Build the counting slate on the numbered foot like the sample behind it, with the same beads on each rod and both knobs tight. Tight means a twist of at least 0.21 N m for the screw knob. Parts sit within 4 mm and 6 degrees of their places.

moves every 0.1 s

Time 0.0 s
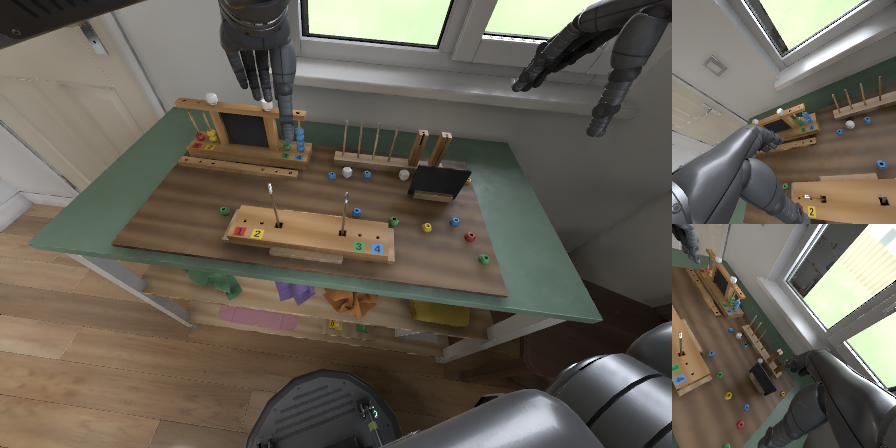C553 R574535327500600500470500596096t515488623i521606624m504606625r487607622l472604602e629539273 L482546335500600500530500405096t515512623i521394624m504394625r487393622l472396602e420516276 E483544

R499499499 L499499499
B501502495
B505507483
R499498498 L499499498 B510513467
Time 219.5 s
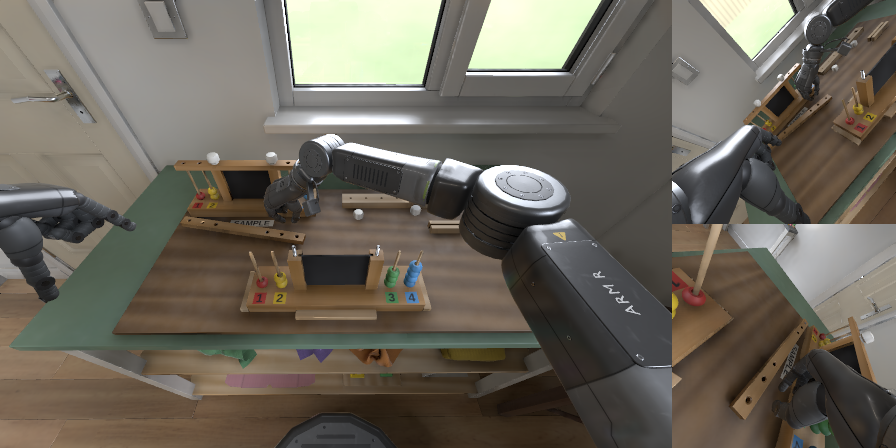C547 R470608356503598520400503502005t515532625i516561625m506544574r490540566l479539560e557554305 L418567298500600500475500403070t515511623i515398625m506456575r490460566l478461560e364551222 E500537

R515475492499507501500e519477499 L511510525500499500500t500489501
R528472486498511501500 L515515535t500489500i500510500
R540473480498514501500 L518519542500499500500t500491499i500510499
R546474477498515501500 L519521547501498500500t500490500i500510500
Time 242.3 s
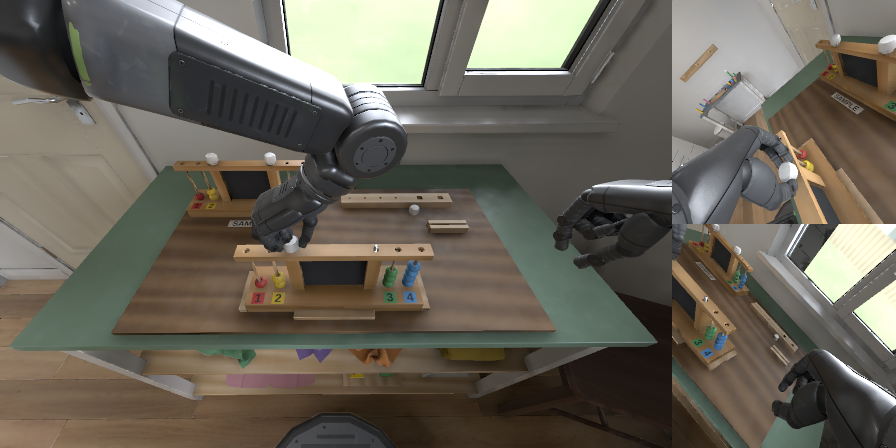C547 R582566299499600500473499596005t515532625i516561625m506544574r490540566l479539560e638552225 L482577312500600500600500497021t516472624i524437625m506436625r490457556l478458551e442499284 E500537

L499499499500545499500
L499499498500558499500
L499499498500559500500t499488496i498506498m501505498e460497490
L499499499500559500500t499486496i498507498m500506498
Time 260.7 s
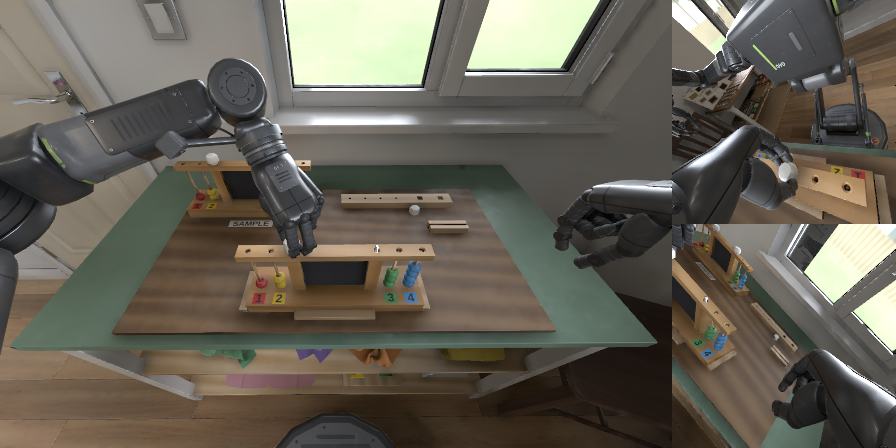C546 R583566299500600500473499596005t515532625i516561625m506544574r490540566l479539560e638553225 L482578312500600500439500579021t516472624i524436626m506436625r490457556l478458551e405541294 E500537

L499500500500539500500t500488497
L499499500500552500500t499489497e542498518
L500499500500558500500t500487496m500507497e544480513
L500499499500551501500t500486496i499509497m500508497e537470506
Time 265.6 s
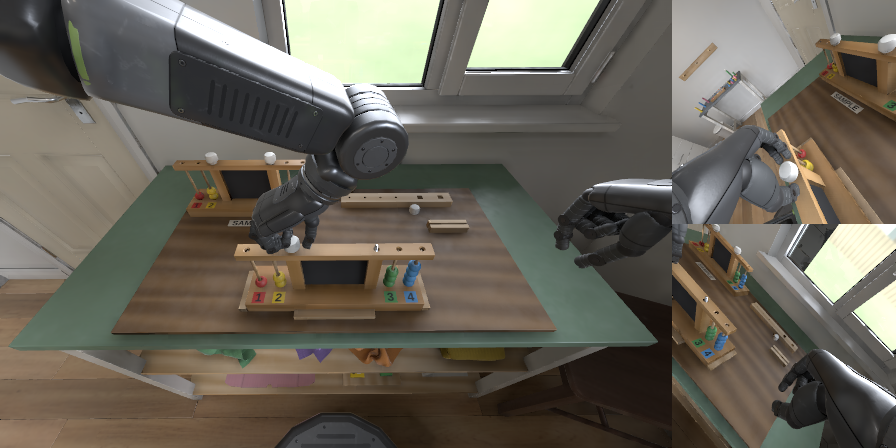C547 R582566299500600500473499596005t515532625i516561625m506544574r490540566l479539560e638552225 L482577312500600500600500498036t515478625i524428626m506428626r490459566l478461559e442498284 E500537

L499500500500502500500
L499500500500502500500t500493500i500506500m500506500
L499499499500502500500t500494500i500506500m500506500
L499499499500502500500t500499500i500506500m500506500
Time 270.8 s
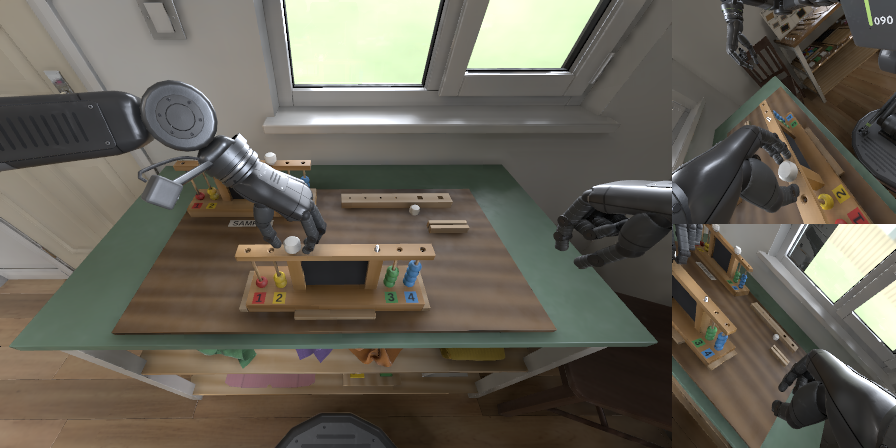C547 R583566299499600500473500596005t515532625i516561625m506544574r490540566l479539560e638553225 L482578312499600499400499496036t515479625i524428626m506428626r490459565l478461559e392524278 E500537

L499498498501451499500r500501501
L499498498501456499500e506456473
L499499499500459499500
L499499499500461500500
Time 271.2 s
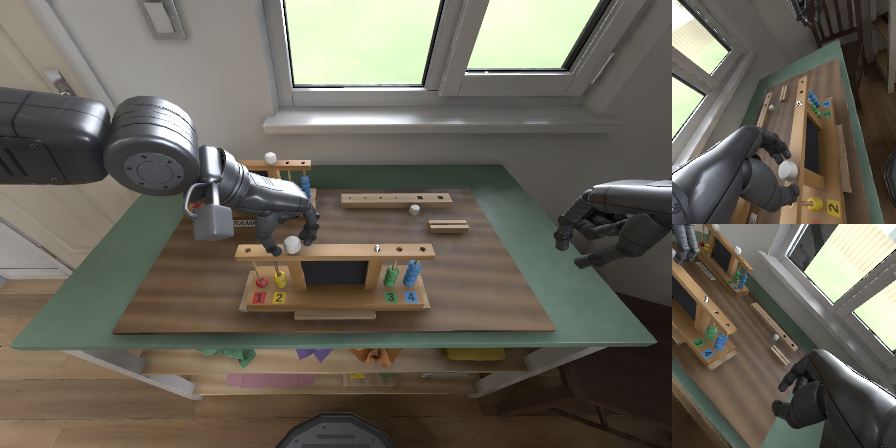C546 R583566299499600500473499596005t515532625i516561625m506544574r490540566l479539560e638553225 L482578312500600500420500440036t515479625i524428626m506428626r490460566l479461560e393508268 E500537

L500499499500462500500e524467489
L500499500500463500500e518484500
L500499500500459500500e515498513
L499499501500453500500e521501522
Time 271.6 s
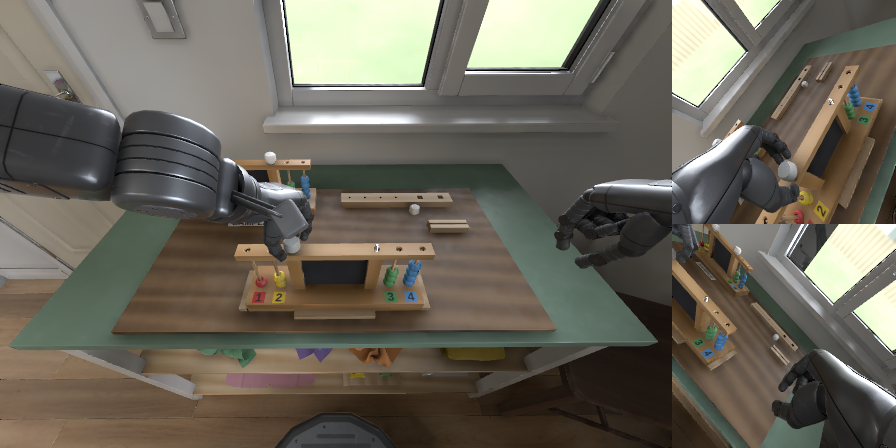C547 R583566299499600500473499596005t515532625i516561625m506544574r490540566l479539560e638553225 L482577312499600499454499411036t515479625i524428626m506428626r490460566l479461560e401500267 E500537

L499499500500447499500
L500499500501444499500
L500499500501441500500
L500499500500440501500e565481509
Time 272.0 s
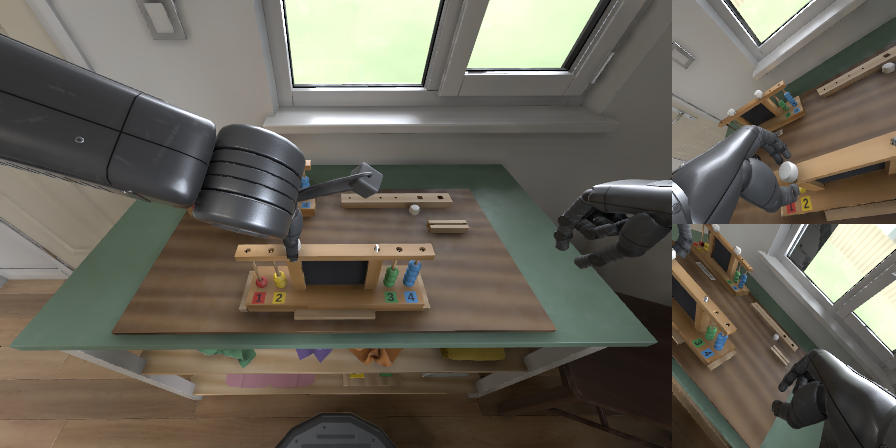C546 R583566299500600500473499596005t515532625i516561625m506544574r490540566l479539560e638553225 L482578312501600500526500403036t515479625i524428626m506428626r490460566l479461560e418495274 E500537

L500499500500440500500e554497517
L499499499500440500500e539514526
L499500499500441500500
L498500499499441500500e535509514
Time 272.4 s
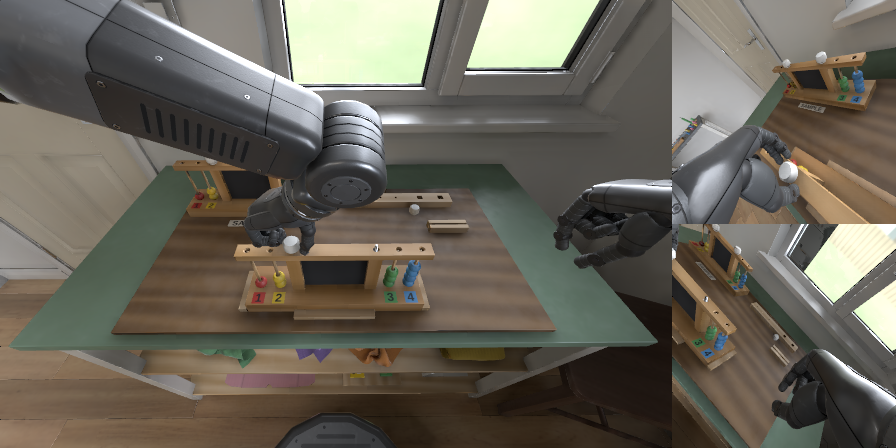C547 R582566299500600500473500596005t515532625i516561625m506544574r490540566l479539560e638552225 L482577312500600500592500462036t515479625i524428626m506428626r490460566l479461560e435496281 E500537

L499499499500449500500
L500499499500470500500
hold
hold
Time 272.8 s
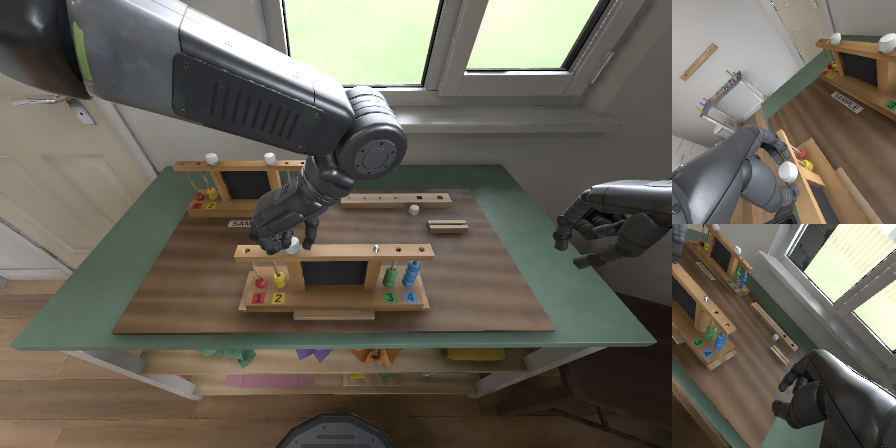C546 R582566299499600500473499596005t515532625i516561625m506544574r490540566l479539560e638553225 L482578312500600500600500498036t515479625i524428626m506428626r490460566l479461560e442498283 E500537

hold
Lt500496500i500503500m500502500
L500499499500502500500t500493500i500506500m500505500
L500499499500503500500m500505500
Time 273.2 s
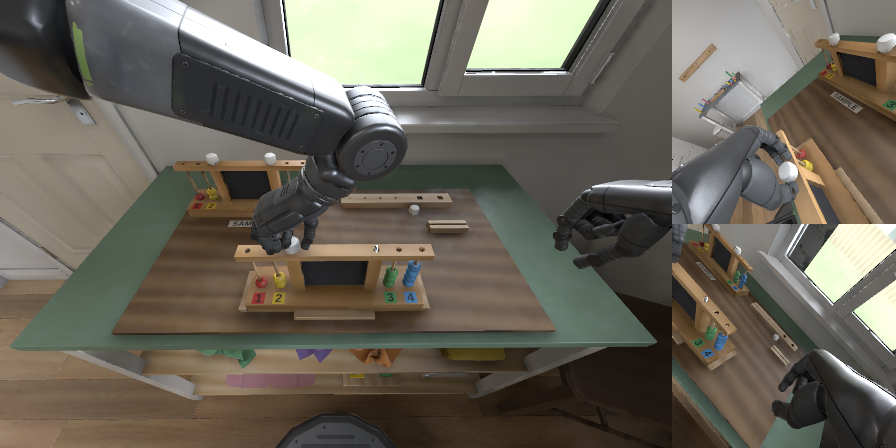C546 R582566299499600500473499596005t515532625i516561625m506544574r490540566l479539560e638553225 L482578312500600500600500496028t515474625i524432626m506431626r490460566l479461560e442498283 E500537

Lt500493500i500506500m500506500e502497497
L498499499500502499500t500494500i500506500m500506500
L498499499500506500500t500499500i500506500m500506500
L499500499500524500500t500494498i499503499m500502499
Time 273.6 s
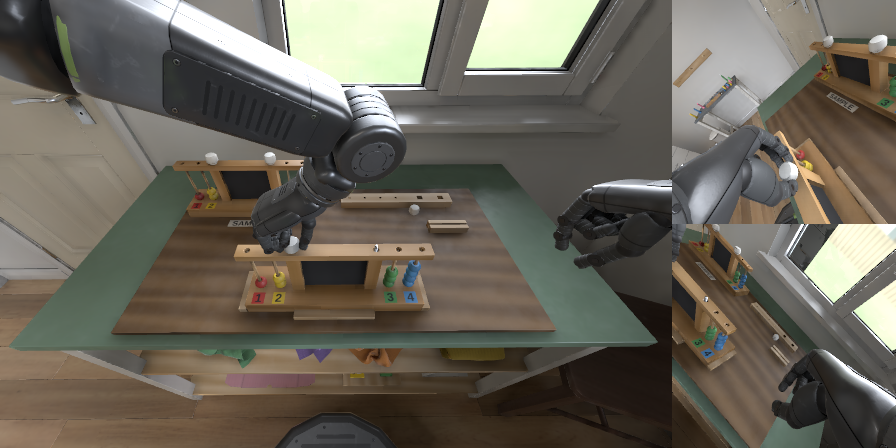C547 R582566299499600500473499596005t515532625i516561625m506544574r490540566l479539560e638552225 L482577312500600500599500489022t515473626i524436626m506436626r490460566l479461560e442497282 E500537

L499500499500544500500t501486496i499504498m500503498r500499498l500500498
L499500499500556499500t501480494i499507497m500506497r500500497e467495491
L499499499500558499500t501480494i499509497m500507497l501500497
L499499500500559500500r500500497
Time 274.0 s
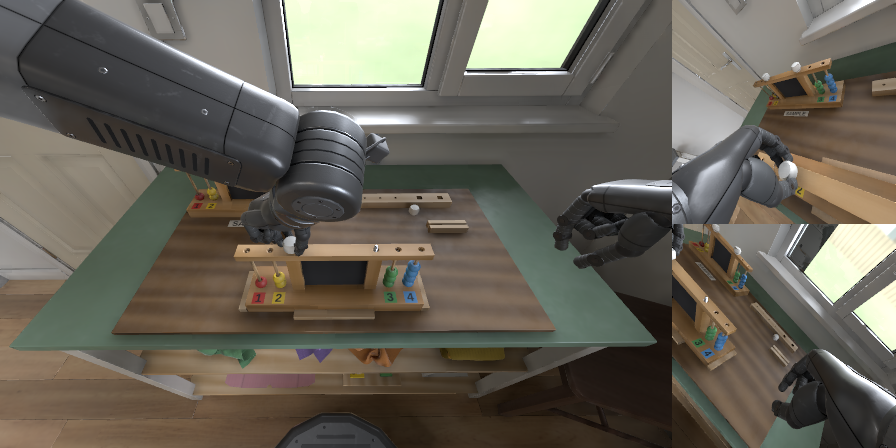C546 R582566299499600501473499596005t515532625i516561625m506544574r490540566l479539560e638553225 L482578312501600499566499425020t516470625i524436625m506436625r490460563l479461557e430496280 E500537

L499499500500558500500r500500497l501500498e446511491
L499499500500559500500m500507497r500500497l500500498
L499499500500559499500r500500497l500500498e438525488
L499499500500557499500
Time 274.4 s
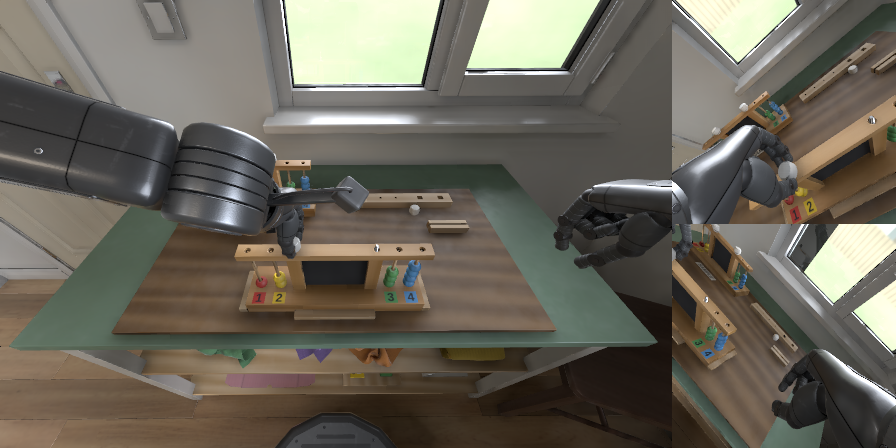C546 R583566299499600501473499596005t515532625i516561625m506544574r490540566l479539560e638553225 L482578312500600499492499400020t515471625i524436625m506436625r490460560l479461555e408503276 E500537

L499499499500555500500r500499497l500499498
L499499499501551500500e460531489
L499499500500547500500
L500499500500545499500r499499498l500499498
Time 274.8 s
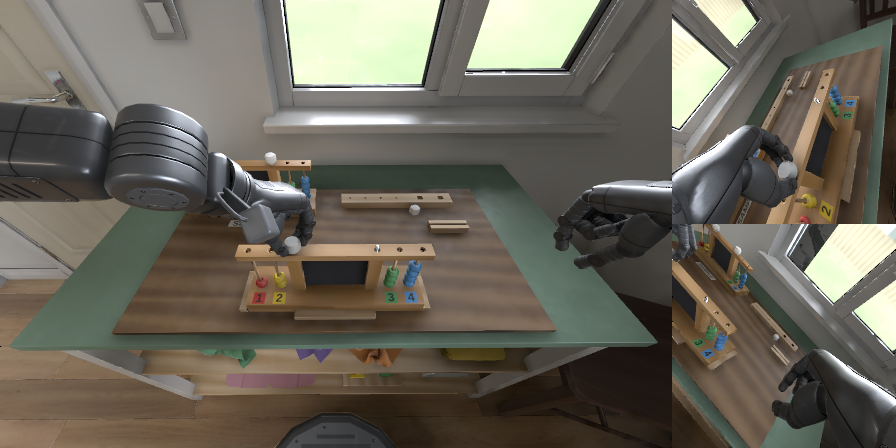C546 R583566299499600500473499596005t515532625i516561625m506544574r490540566l479539560e638553225 L482578312499600499431499428020t515470625i524436625m506436625r491459558l479460553e392515272 E500537

L500499500500545499500e483542509
L500499499500546499500
L499499499500547500500r500498499l500499499
L500499499500549500500
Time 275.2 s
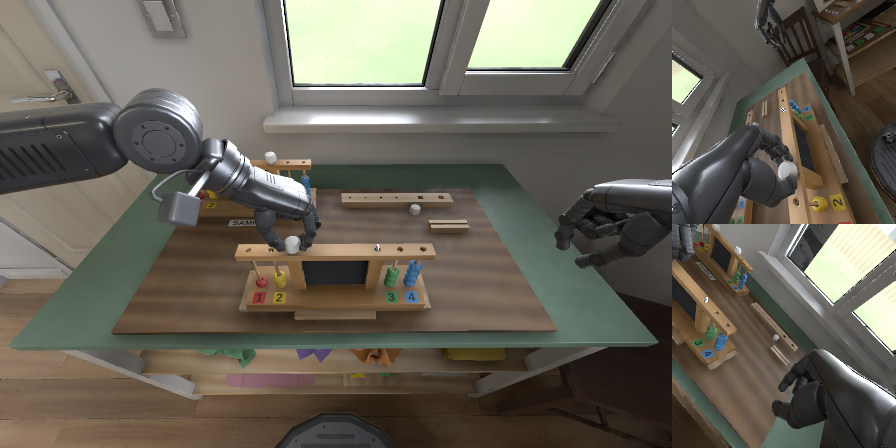C547 R583566299500600500473499596005t515532625i516561625m506544574r490540566l479539560e639553225 L482577312499600499402499481020t515470625i524436625m506436625r490458556l478458551e388529276 E500537

L500499499500552500500
L500499499500556500500
L500499499500559500500e534514531
L500499499500560500500
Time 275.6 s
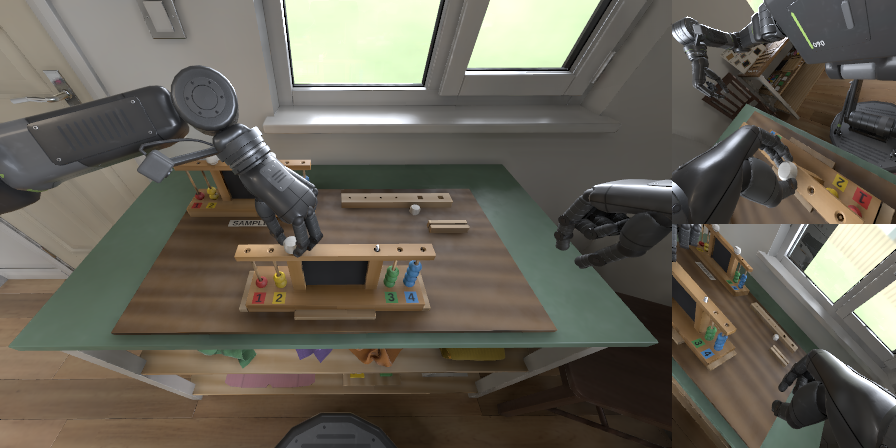C547 R583566299500600500473499596005t515532625i516561625m506544574r490540566l479539560e638553225 L482578312499600500416500554020t515470625i524436625m506436625r490457556l478458551e397538287 E500537

L500499499500560500500e546504529
L500499499500560500500
L500499498500560500500e548501522
L500499498501559501500e545489515
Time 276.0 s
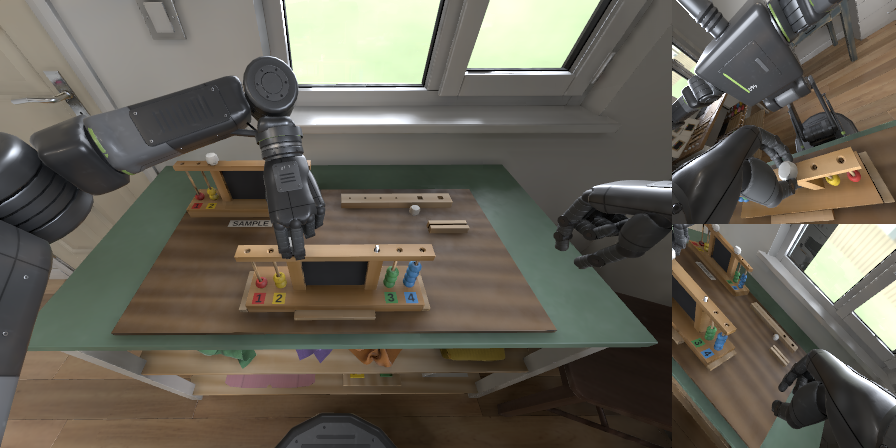C547 R583566299500600500473500596005t515532625i516561625m506544574r490540566l479539560e638553224 L482578312501600500481500598020t516471625i524436625m506436625r490457556l478458551e414540298 E500537

L500499498501553501500e540475508
L499498499500533501500
L499499499
L499499499501503501500t499482494
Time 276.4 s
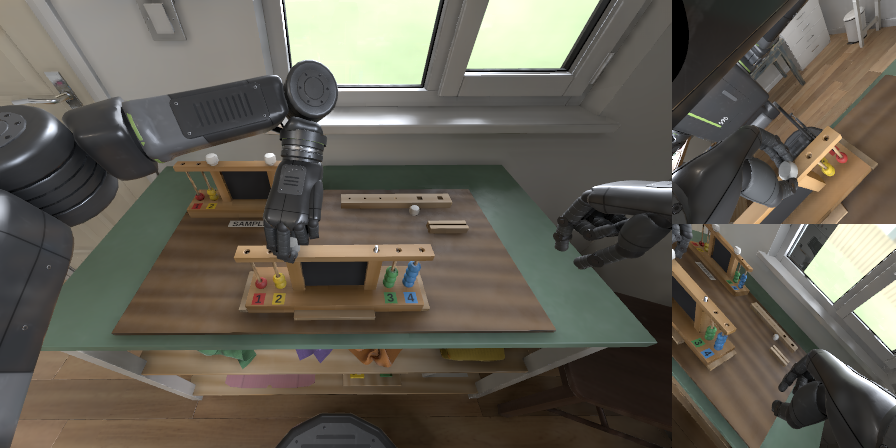C546 R582567299499600500473499596005t515532625i516561625m506544574r490540566l479539560e638553225 L482578312501600499520501598020t516470625i524436625m506436625r490457556l478458551e424535300 E500537

hold
hold
L499499499501498500500t499484495i498508498m500506498e501493499
Lt499493498i499504499m500503499e500491498
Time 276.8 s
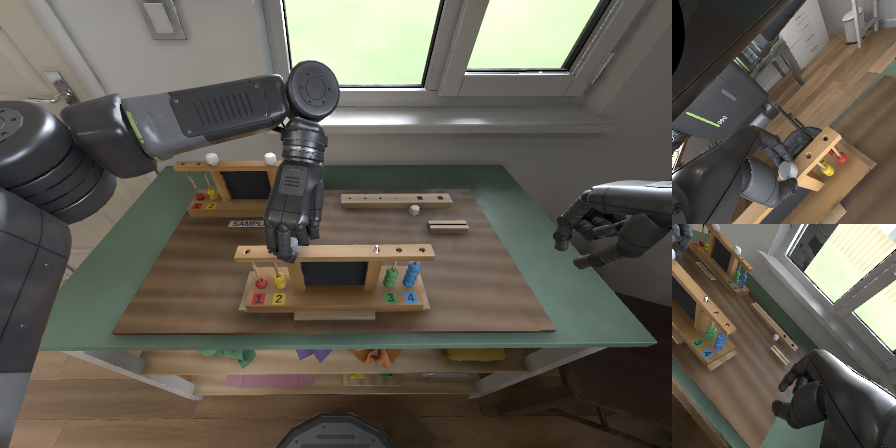C547 R583567299499600500473500596005t515532625i516561625m506544574r490540566l479539560e638553225 L482578312500600500519500598020t516470625i524435626m506435625r490457556l478458551e425534300 E500537

L499499499500498500500t500501500i500499500m500499500
L499499499500498500500e500493498
L499499499500498500500t500501500i500498500m500498500e500493498
L499499499501494500500t500502500i500498500m500498500
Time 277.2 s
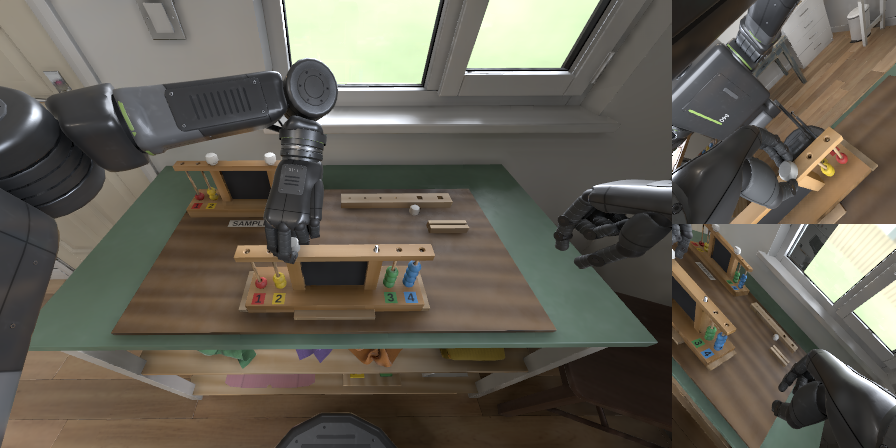C547 R583566299499600500473499596005t515532625i516561625m506544574r490540566l479539560e638553225 L482578312500600500516500599024t516473625i525433626m506434625r490457556l478458551e424531299 E500537

L498499499501477500500t500504500i500496500m500496500
L498499500500457500500t500507500i500494500m500495500r500502504l500502503
L498499499500445500500t499505500i499496500r500501504l500501503
L498499499500442500500r500502507l501502506e456500481
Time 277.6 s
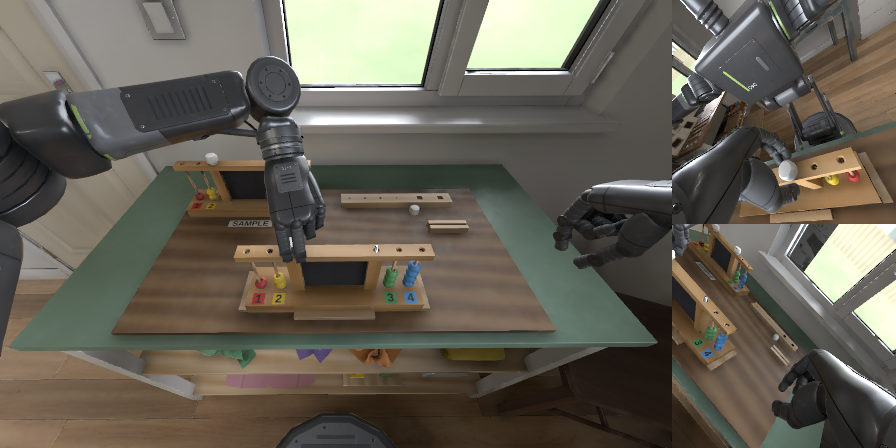C547 R582566299499600500473500596005t515532625i516561625m506544574r490540566l479539560e638553225 L482578312499600500460499592035t515478625i524428626m507429625r490458559l478459553e415532296 E500537

L499499498500442499500l500501504e454494475
L499499499501443499500r500500504l500500503
L499499499501442499500r500500502l500500502e460487468
L499498499501442500500r500500502
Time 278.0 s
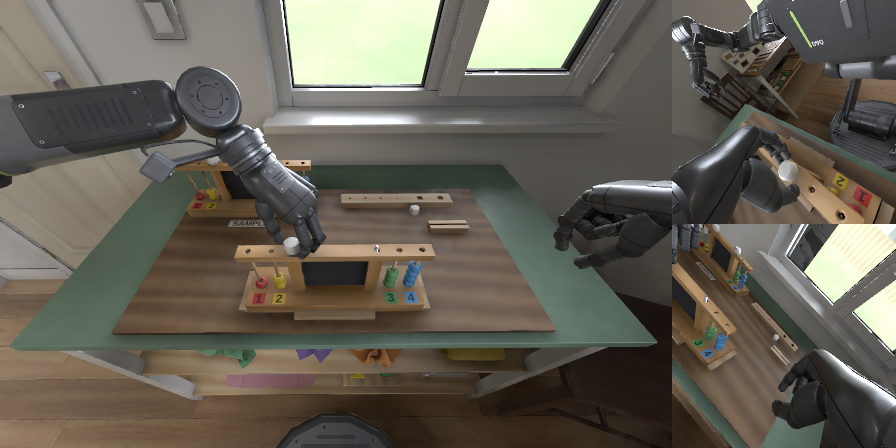C547 R583566299499600500473499596005t515532625i516561625m506544574r490540566l479539560e638553225 L482578312499600500411499546036t515479625i524428626m507428625r490459564l478460557e398528285 E500537

L499498498500444499500t500499500e474476466
L499500498500447499500r500500502l501500501
L499499499501451499500r500501501e495463470
L500498499501455499500
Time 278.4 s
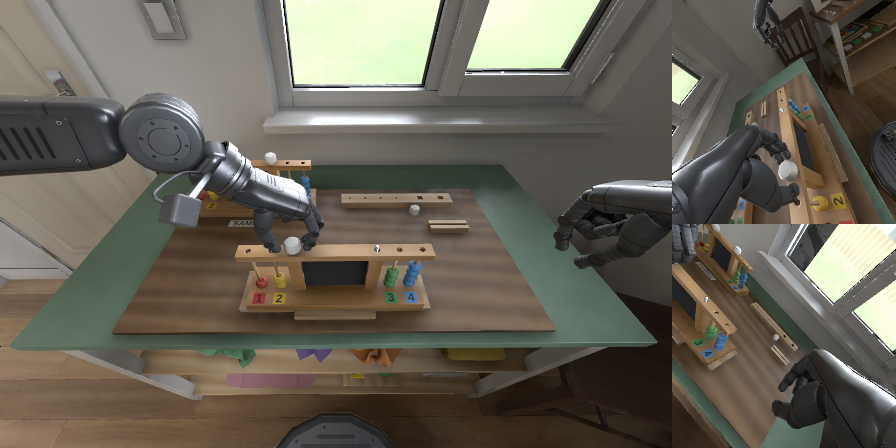C547 R583566299499600500473500596005t515532625i516561625m506544574r490540566l479539560e639553225 L482578312499600500406499467035t515478625i524428626m507428625r490460566l479460559e391517273 E500537

L500498499500458499500l500501501e519449474
L500499499500461500500
L499499499500462500500e529459483
L499499499500463500500e520479495
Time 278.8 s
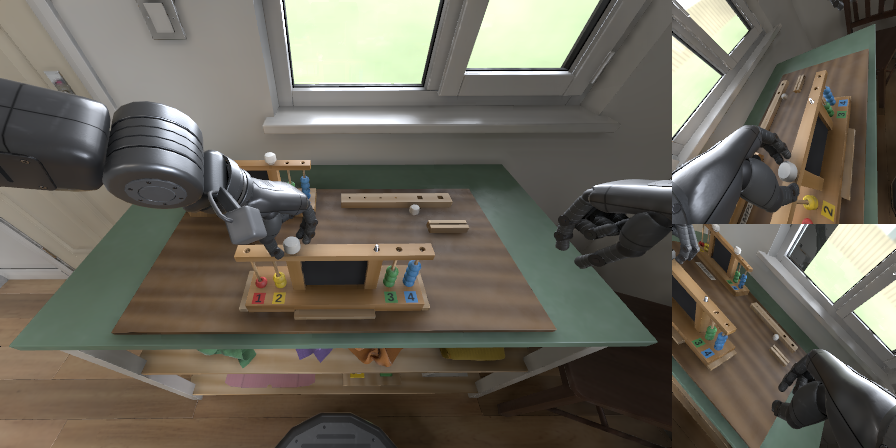C546 R583566299499600500473499596005t515532625i516561625m506544574r490540566l479539560e638553225 L482578312500600499435499424035t515478625i524428626m507428625r490460566l479461560e399498264 E500537

L499499500500460500500e515494509
L499499501501456500500e517502519
L500499501501450500500e525504527
L500499501500446499500
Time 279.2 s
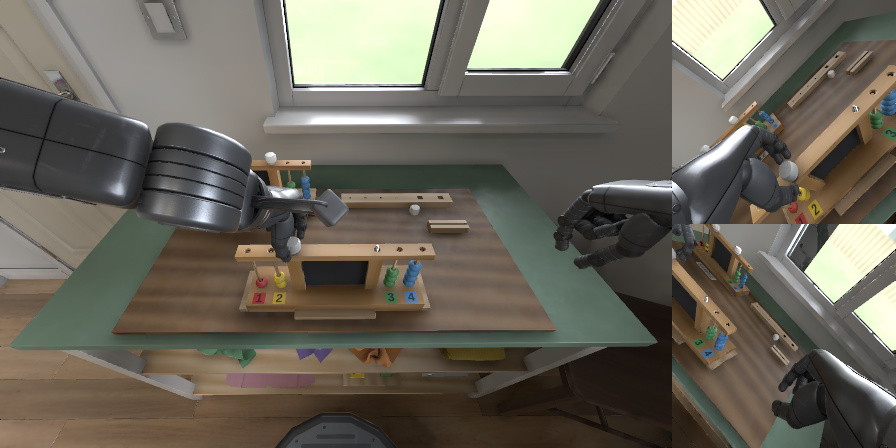C547 R583566299500600500473500596005t515532625i516561625m506544574r490540566l479539560e638553225 L482578312500600499491499400035t515478625i524428626m507428625r490460566l479461560e407498270 E500537

L500499500500444499500
L500499499500442500500e562480509
L500499499500442500500e556492514
L500499499500442500500e542512526
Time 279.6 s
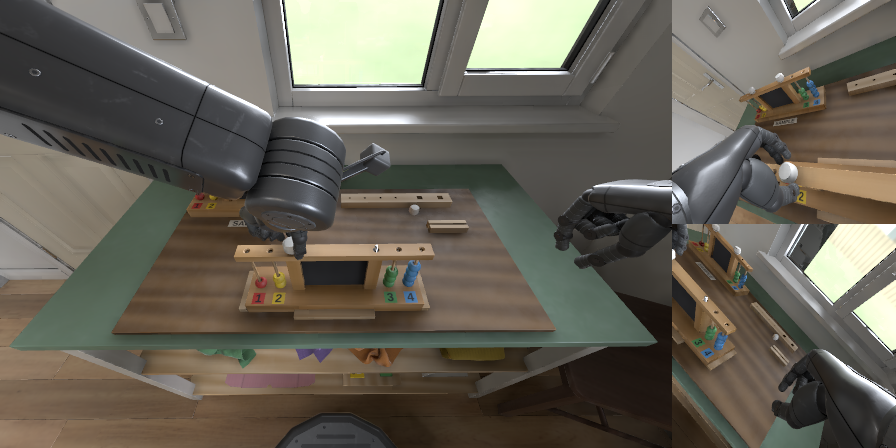C546 R583566299499600501473499596005t515532625i516561625m506544574r490540566l479539560e638553225 L482578312501600500564500423035t515478625i524428626m507428625r490460566l479461560e427493275 E500537

L499500499500442500500
L498501500500442500500
L499499500500453501500
L500499499500473500500
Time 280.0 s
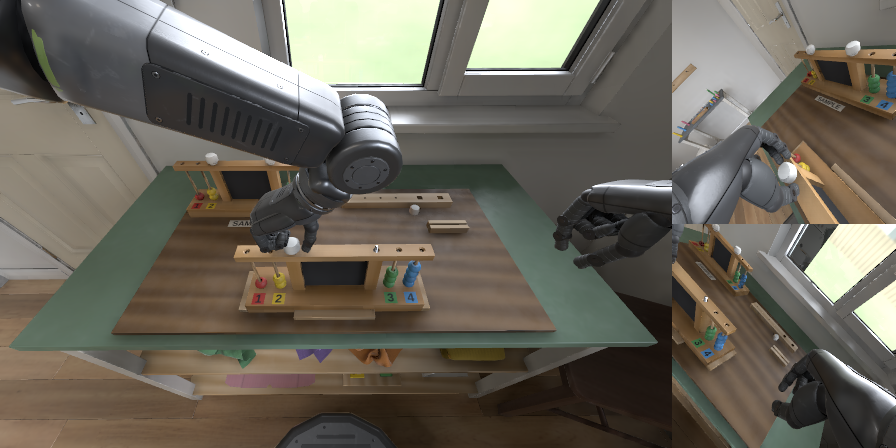C547 R582566299500600500473500596005t515532625i516561625m506544574r490540566l479539560e638552225 L482578312500600500598500482035t515478625i524428626m507428625r490460566l479461560e440498283 E500537

hold
hold
hold
L499499499500501500500t500496500i500503500m500502500
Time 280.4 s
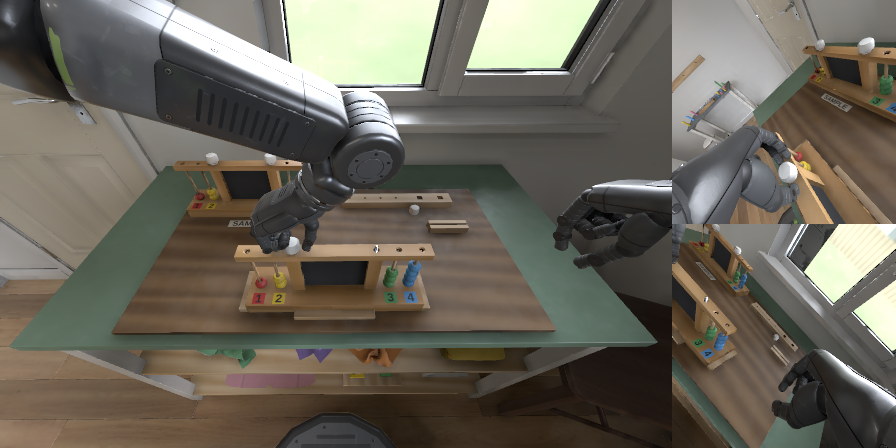C546 R582566299500600500473499596005t515532625i516561625m506544574r490540566l479539560e638552225 L482578312500600501599500485035t515478625i524428626m507428625r490460566l479461560e441498283 E500537

L499499499500502500500t500494500i500506500m500505500
L499499499500502500500t500494500
L499500500500502500500t500494500i500506500m500505500
L499500500500502500500t500499500i500506500m500505500
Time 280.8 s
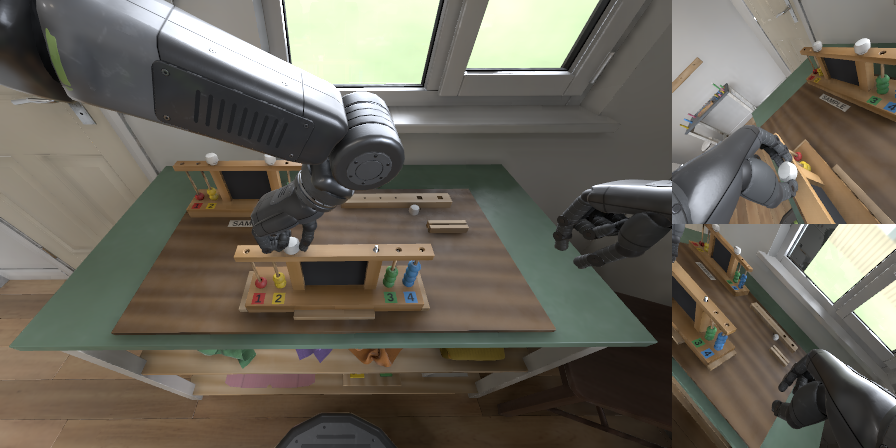C546 R582566299499600500473499596005t515532625i516561625m506544574r490540566l479539560e638553225 L482578312500600500599500483024t515473625i524434626m506433625r490460566l479461560e440498283 E500537

L499499499500506500500i500506500m500505500
L499499499500522500500t500493498i500503499m500502499
L499500499499540500500t501481494i499507497m499506497r500499498l500499498
L499499499499552500500t502472490i498512495m499510495r500500497l501500497
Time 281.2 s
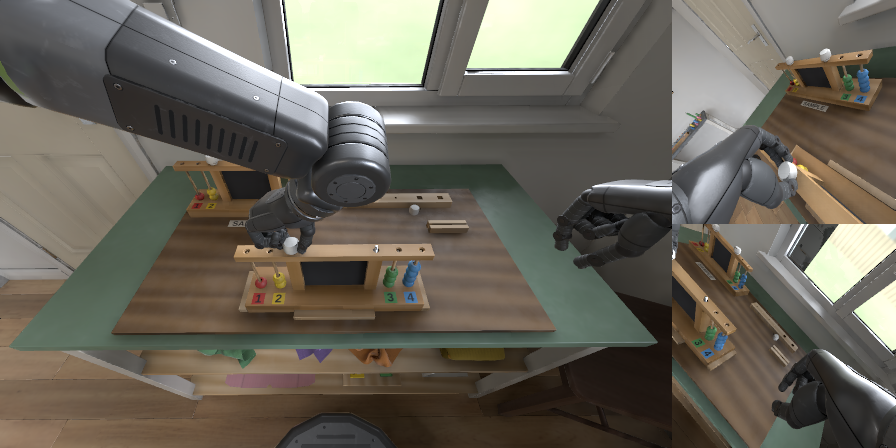C546 R582566299499600500473499596005t515532625i516561625m506544574r490540566l479539560e638553225 L482578312500600499586500449020t516471624i524437625m506435625r490460565l478461559e436497282 E500537

L498499499500554500500t503470489i498514495m499513495l501499497e459500491
L498499499500555499500t502471489m500512495r500500497l501499497
L498499499500554499500r500500497e448510489
L498499500500555500500i497514495l500500498
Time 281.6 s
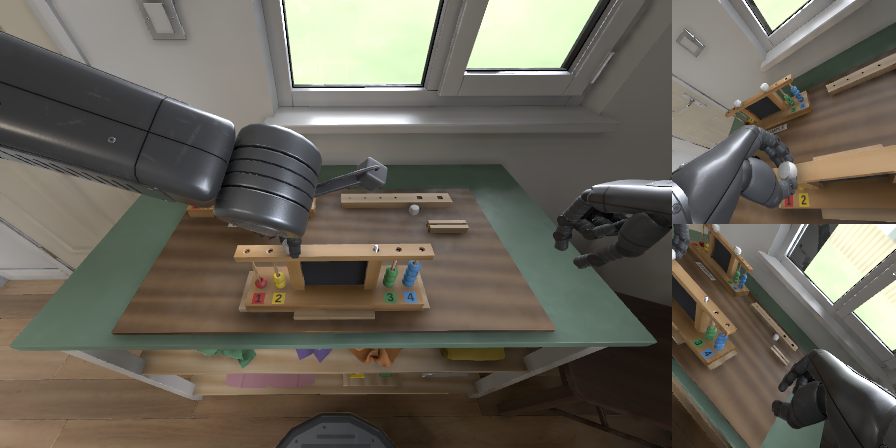C546 R582566299499600500473499596005t515532625i516561625m506544574r490540566l479539560e638552225 L482578312500600499528499404019t516470624i525437625m506436625r490460561l479460555e418499279 E500537

L499499500500554500500r500500497l500500498
L499499500500555500500e444529487
L498499500500554499500r500499497l500499498
L498499500500551499500
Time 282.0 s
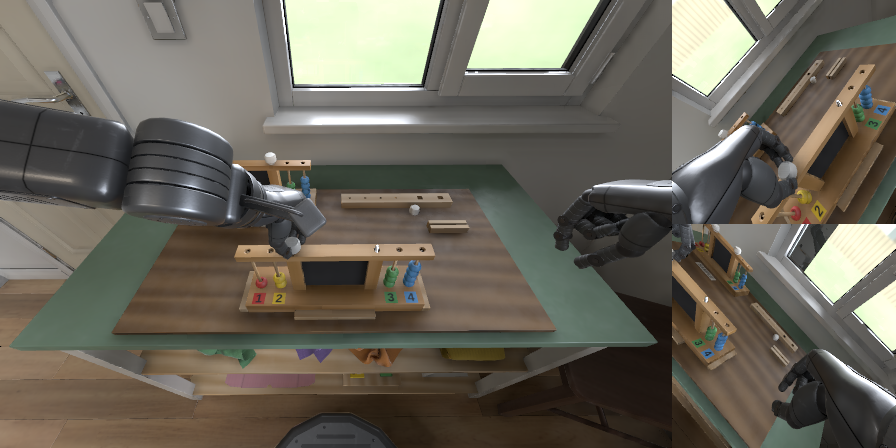C546 R583566299499600500473499596005t515532625i516561625m506544574r490540566l479539560e638553225 L482578312499600499456499410019t516470624i524437625m506436625r490460558l479459553e398510274 E500537

L499499500500547499500
L499499500500545499500t501472489r499499499l500499498
L499499501500544499500e484542508
L500499501500545500500e490553518
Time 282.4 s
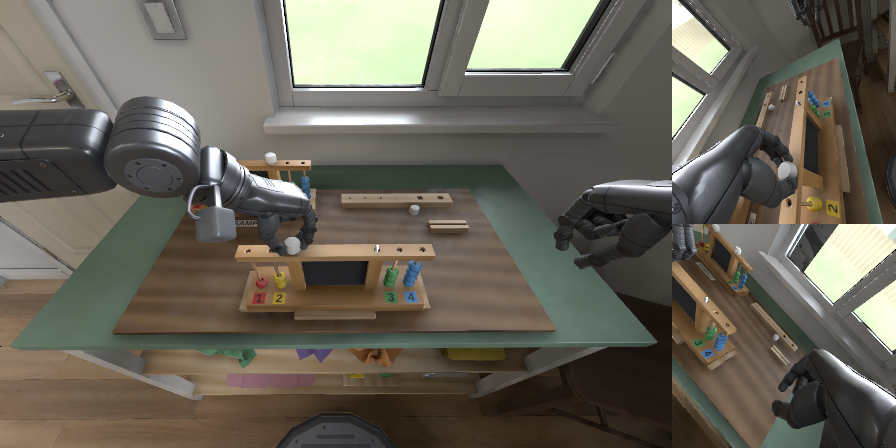C546 R583566299499600501473499596005t515532625i516561625m506544574r490540566l479539560e638553225 L482578312499600500412499452019t516470624i524437625m506436625r490459557l478458551e388524274 E500537

L499499500500549500500r500499499e501557524
L499499500499550500500
L500499500499540499500
L500499499500528499500
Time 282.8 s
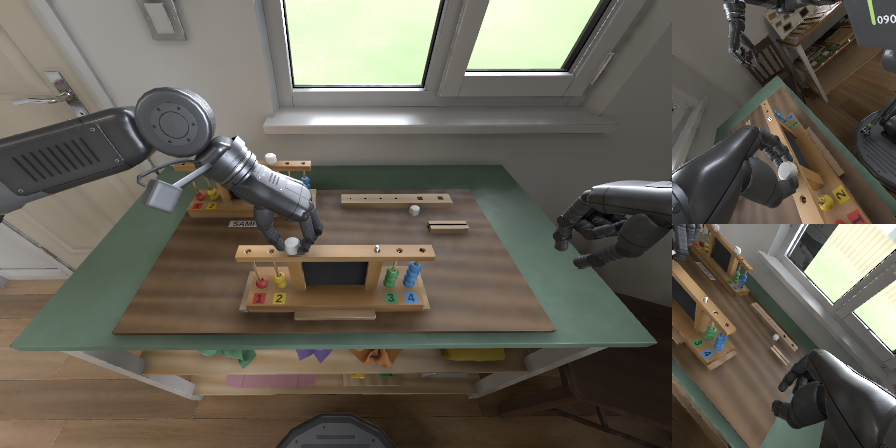C546 R583567299500600500473499596005t515532625i516561625m506544574r490540566l479539560e638553225 L482578312500600500400500508019t518470624i524436625m506437625r490458556l478458551e390541282 E500537

L500499499500521500500
L500499498500519500500t498472489r500499499
L500499499500518500500
L500498499500518500500
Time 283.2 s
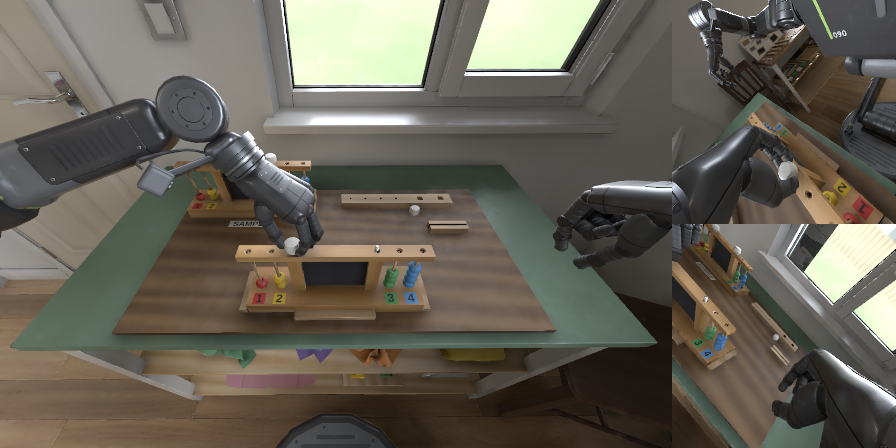C546 R583567299500600500473499596005t515532625i516561625m506544574r490540566l479539560e638553225 L482578312500600500405500532019t518470624i524436625m506437625r490457556l478458551e394544286 E500537

L500499498500514500500t496472489
L500499498500510500500
L499498498500507500500
L500498499500506500500
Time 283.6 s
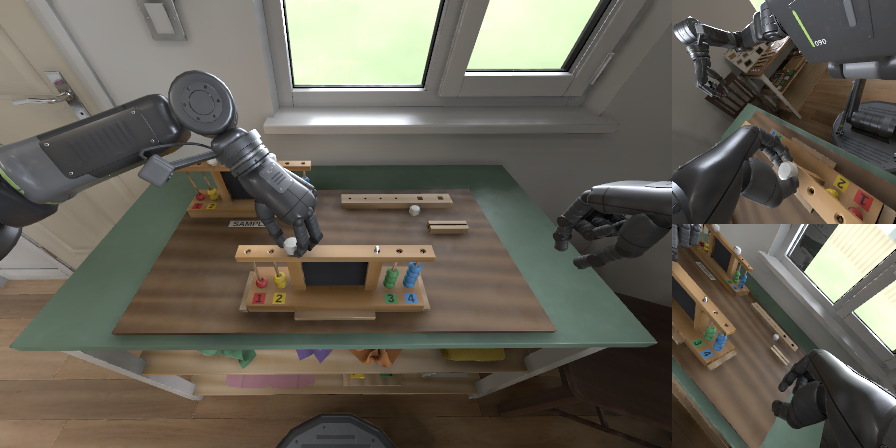C546 R583567299500600500473500596005t515532625i516561625m506544574r490540566l479539560e638553225 L482578312500600500410500544019t519470624i524436625m506437624r490457556l478458551e396545288 E500537

L500499499500506501500t494472489m500510496
L500499498500506500500
L500499498500507500500
L500499499500507500500
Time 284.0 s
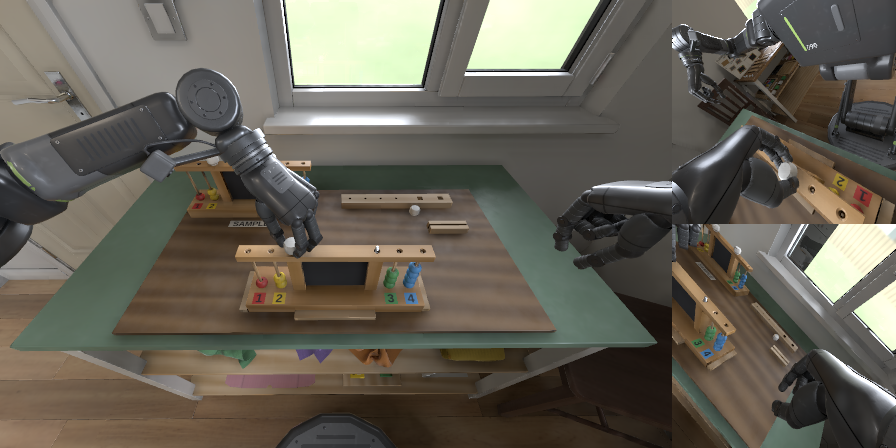C546 R583567299500600500473499596005t515532625i516561625m506544574r490540566l479539560e639553225 L482578312500600500414500551019t519470624i524437625m505437625r490457556l478458551e398545290 E500537

L500499499500507500500e505497503
L500499499500506500500t493472489
L500499500500506500500
L500499500500508500500
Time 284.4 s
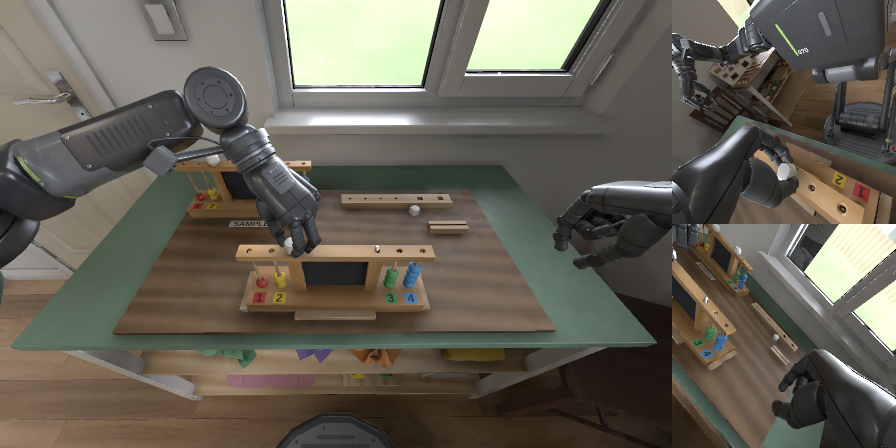C546 R583567299500600500473499596005t515532625i516561625m506544574r490540566l479539560e639553225 L482578312500600500419500558018t518470624i524438625m505436625r490457556l478458551e400545291 E500537

L501499500500512500500t492472489i498512496
L501499499501515500500
L501499500501513500500
L500499499500498500500t490472488m501511495
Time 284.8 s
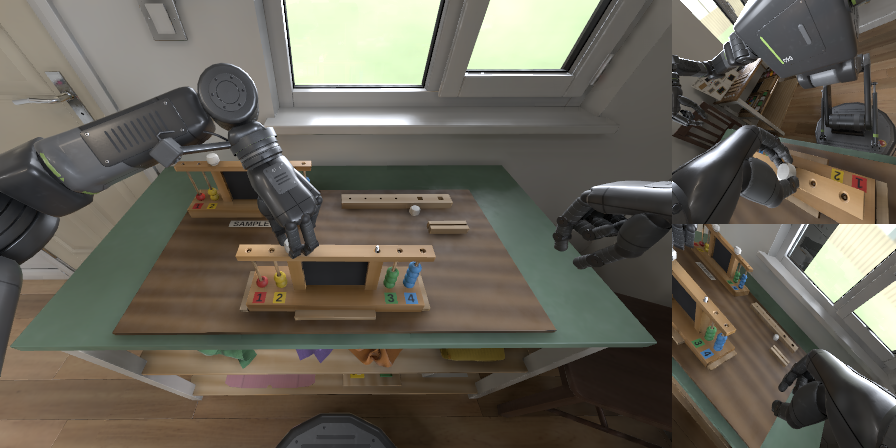C546 R583567299500600500473500596005t515532625i516561625m506544574r490540566l479539560e639553225 L482578312500600500429500570018t519470624i524438625m505436625r490457556l478458551e403546293 E500537

hold
hold
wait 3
Rt500497501i500506502m500500503 Lt490472488
Rt500484502i499518503m499501517
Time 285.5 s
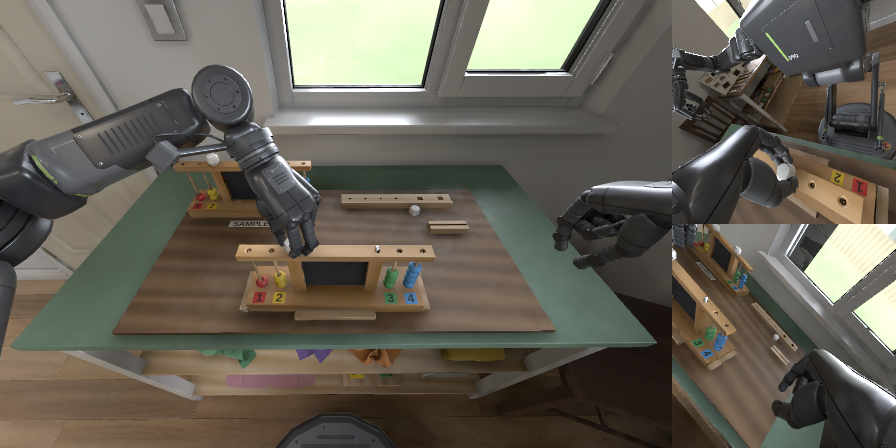C546 R583567299500600500473499596006t514532625i516562626m506544575r490540566l479539560e639553225 L482578312500600500424500565018t518470624i524439625m506436625r490457556l478458551e402546292 E500537

Rt501472501i504531502m498520540
Rt501464498i505529499m499552546 L501499500
Rt501470496i507526496m499553532
Ri505517497m502537512
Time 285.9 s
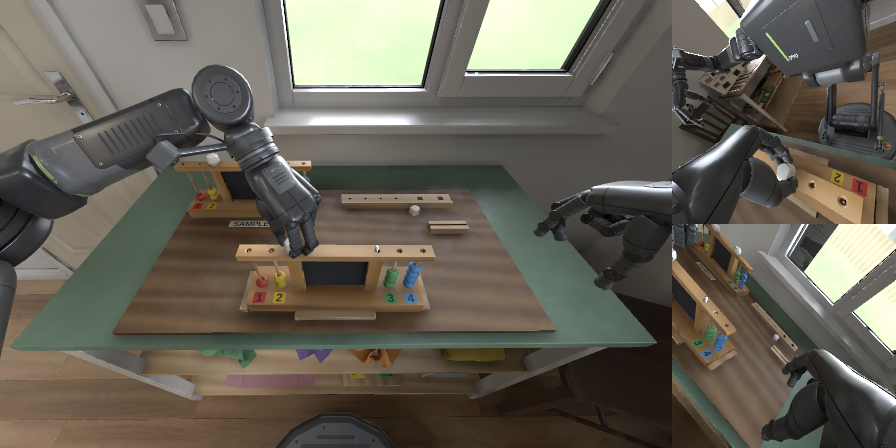C546 R583567299500600500473499596079t515497625i520596627m504585625r490540566l479539560e639553225 L482578312500600499424500565018t517470624i524439625m506435625r490457556l478458551e402546292 E500537

Rt500491498m502516500
Rm502511499
Rm500508500
Rm500505500
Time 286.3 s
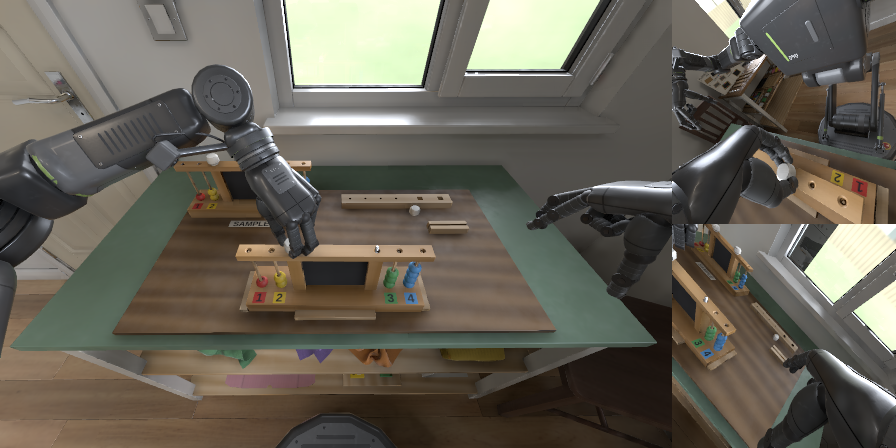C546 R583567299500600500473499596096t515488623i523605625m506605625r490540566l479539560e639553225 L482578312500600499424500565018t517470624i524439625m506435625r490457556l478458551e402546292 E500537

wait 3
L500499499500500500500
hold
hold
Lt490473489i499510497
Rt500503501i500499500m500499500 Lt492474490
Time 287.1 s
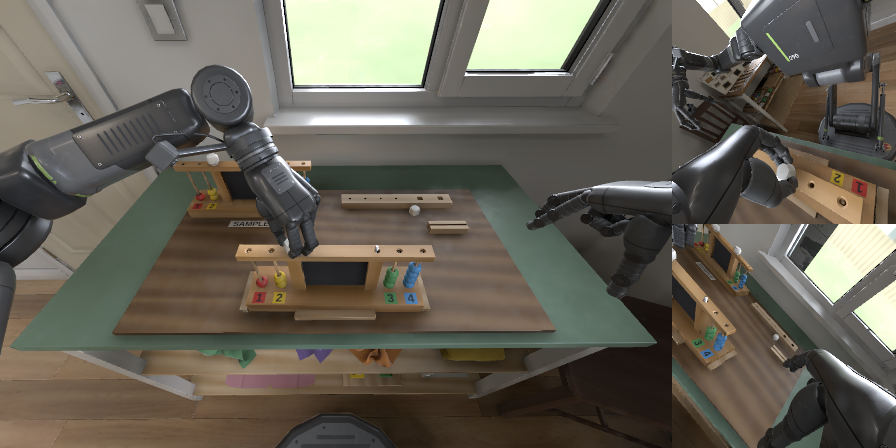C546 R583567299500600500473499596096t515488623i523605625m506606625r490540566l479539560e639553225 L481578312500600499424500565018t517470624i524439625m506435625r490457556l478458551e402546292 E500537

R498501505500497500500t500511501i500493500m500493500 Lt494487496i499505499m500506498
R494504514500493500500t500516501i500489500m500488500 L501499500t500501500i499500500m500501500
R490508524500489500500i501491499m500488500 L501498500i499498500m500499500
R487510533500485500500t499511500i501490500m500488500 Lt499501500i500498500m500498500
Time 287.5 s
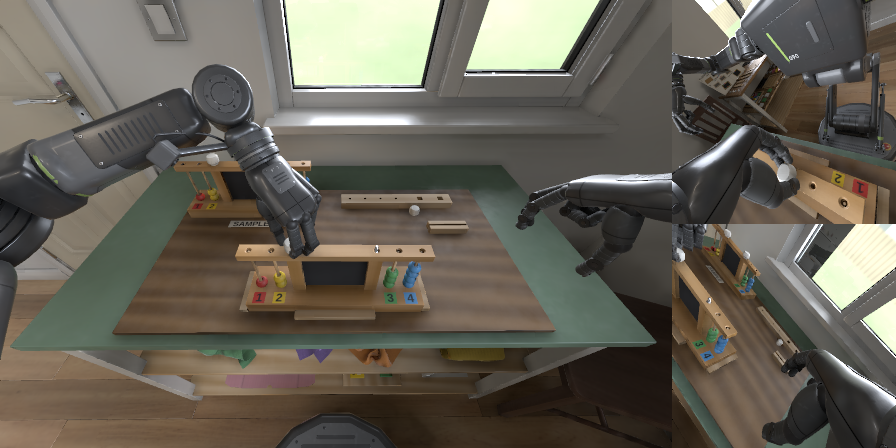C546 R580569306499600500463500593075t516503624i524593625m506594625r490540566l479539560e638550228 L482578312500600499424500565022t519473625i524437625m506434625r490457556l478458551e402546292 E500537

R486512538500482500500t499512500i500488500m500488500 Lt499501500i500497500m500497500
R485513541501480500500t500514500i500487500m500488500 L499498500t498502500i500497500m500496500
R485513540501480500500t500512500i500488500m500488500 L499492499t497507499i500492500m500493500r500501502l500501501
R484513540501480500500t501500500i500499500m500499500 L499482499t497508499m500495500r500502506l501502505
